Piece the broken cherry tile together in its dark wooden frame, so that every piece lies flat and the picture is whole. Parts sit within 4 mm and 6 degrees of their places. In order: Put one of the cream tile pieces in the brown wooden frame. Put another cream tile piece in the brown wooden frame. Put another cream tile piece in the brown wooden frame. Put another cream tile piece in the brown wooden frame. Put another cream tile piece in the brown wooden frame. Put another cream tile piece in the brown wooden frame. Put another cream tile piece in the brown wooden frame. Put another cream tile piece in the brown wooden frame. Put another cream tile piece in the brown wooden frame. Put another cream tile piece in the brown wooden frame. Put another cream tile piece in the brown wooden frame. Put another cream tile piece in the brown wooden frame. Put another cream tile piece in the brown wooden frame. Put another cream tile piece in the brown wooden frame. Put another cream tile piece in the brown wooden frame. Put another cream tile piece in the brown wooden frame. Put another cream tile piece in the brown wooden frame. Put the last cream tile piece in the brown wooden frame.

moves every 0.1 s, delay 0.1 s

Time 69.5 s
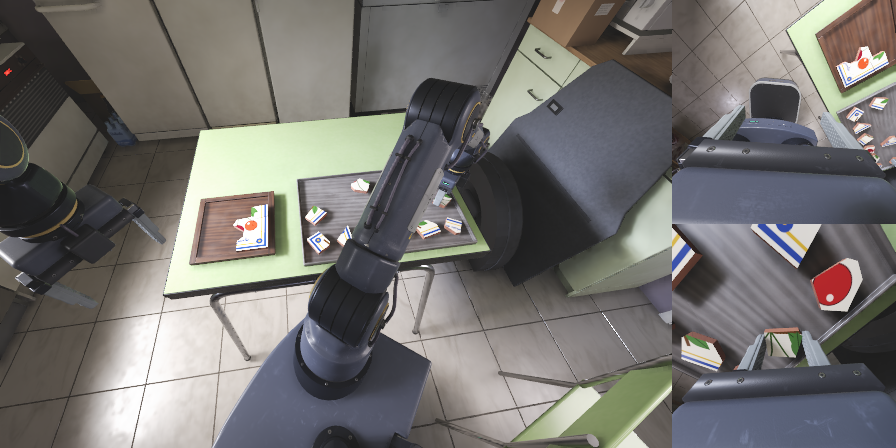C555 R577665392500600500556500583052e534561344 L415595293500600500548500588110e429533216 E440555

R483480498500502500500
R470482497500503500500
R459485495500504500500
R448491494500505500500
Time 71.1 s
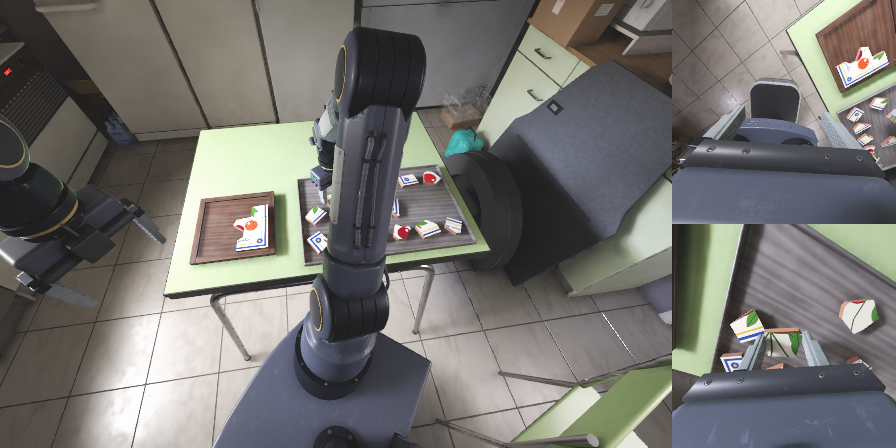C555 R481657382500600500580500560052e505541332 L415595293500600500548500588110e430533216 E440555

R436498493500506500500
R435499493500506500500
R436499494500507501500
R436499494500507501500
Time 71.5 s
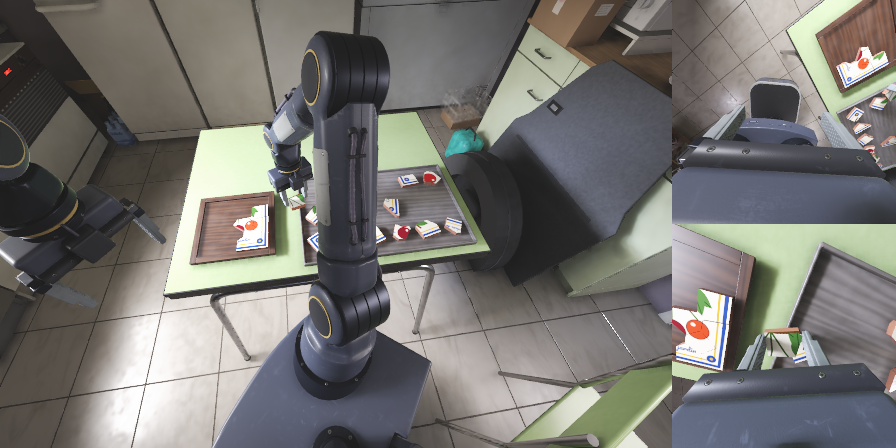C555 R453657379500600500585500552052e494544336 L415595293500600500548500588110e430533216 E440555

R437499493500506500500
R444500494501505500500
R452502495501505501500
R462505495500504501500e477514507
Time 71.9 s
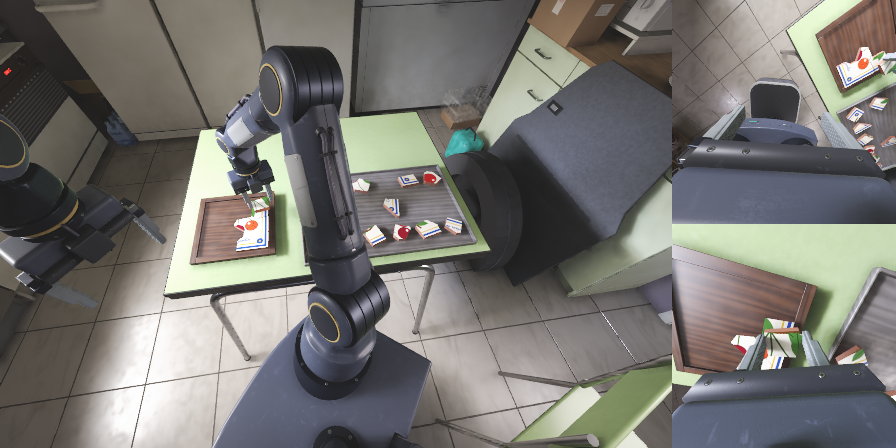C555 R432657377500600500589499546052e480549339 L415595293500600500548500588110e430533216 E440555

R471508496
R480507497500502500500
R487505498
R493502499
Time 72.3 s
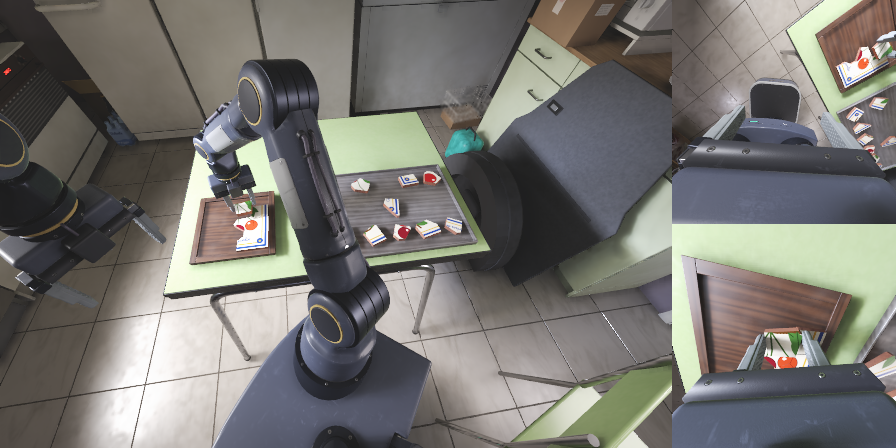C555 R422660376501600500590500544052e473553340 L415595293500600500548500588110e430533216 E440555

R497501499
hold
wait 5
R500500498
R501502498
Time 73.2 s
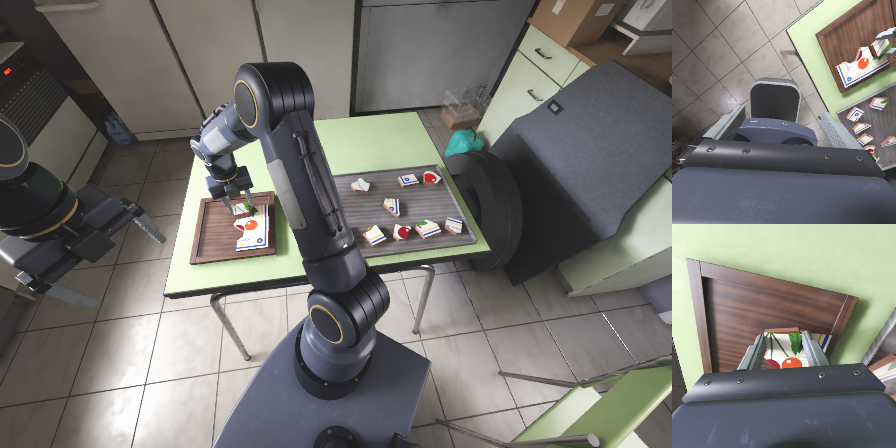C555 R422661376500600500590500544052e472554341 L415595293500600500548500588110e430533216 E440555

R501504498
R501505499
R500505499
R500504499
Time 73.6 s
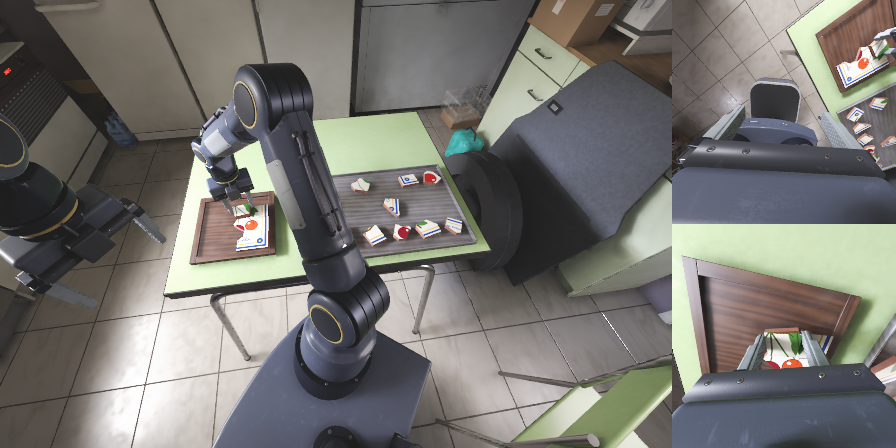C555 R422663375500600500590500544052e472555341 L415595293500600500548500588110e430533216 E440555

R501503498
R502502498
hold
R501499499
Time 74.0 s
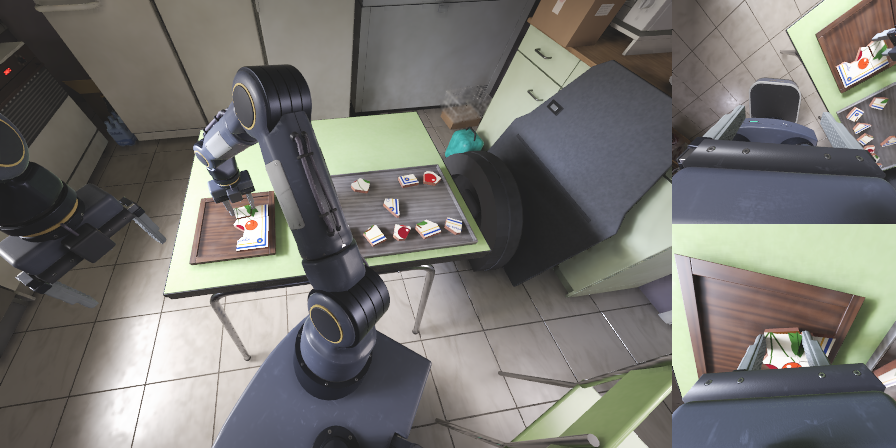C555 R422665375500600500590500544052e471555341 L415595293500600500548500588110e430533216 E440555

hold
hold
R500499499500500501514
R500499499500500501506
hold
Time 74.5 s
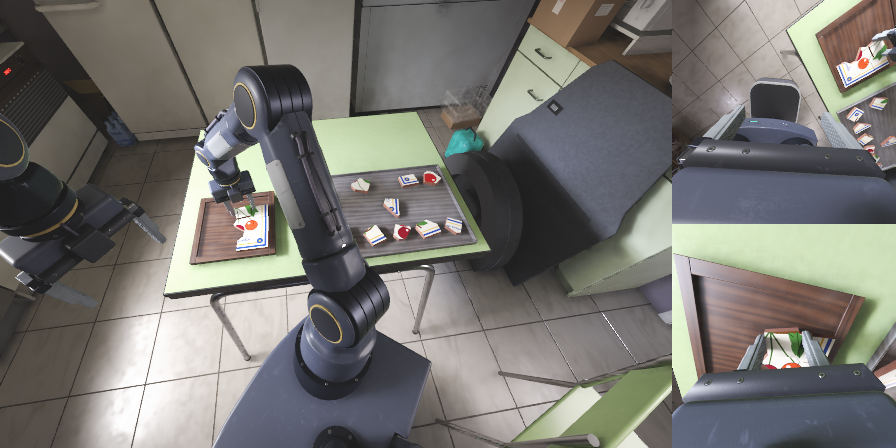C555 R422665375500600500590501544061e472555342 L415595293500600500548500588110e430533216 E440555

hold
hold
hold
hold
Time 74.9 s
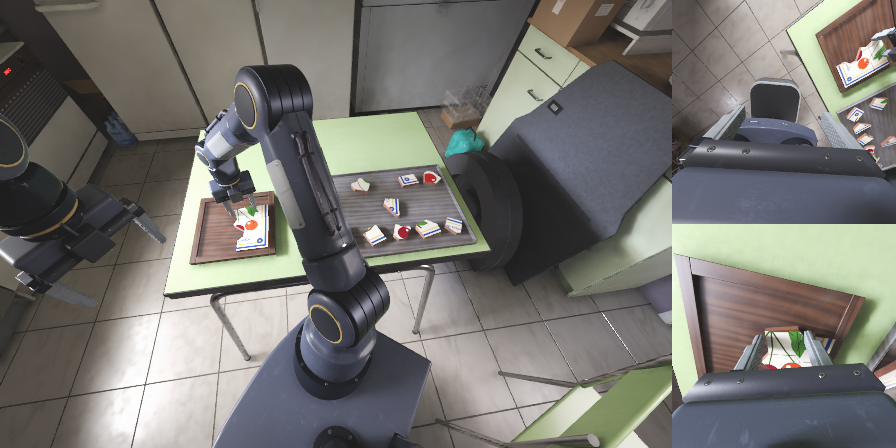C555 R422665375500600500590501544058e472555342 L415595293500600500548500588110e430533216 E440555

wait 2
R501493499
R502487498500501500503
R509483497500505500500
R518483496500509500500
R531487494501516500500
